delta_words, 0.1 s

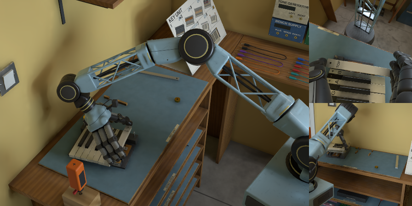R -121 1125 1052, 64 74 -20, -18 -11 -98, 152, tips 0 -102 170, 30 96 175, 0 93 176, -30 98 175. Camera 1223, 0 67 75, 100 0 0

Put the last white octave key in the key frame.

R down 2 near 2 tipnear 1t500504502m500501500r500494503
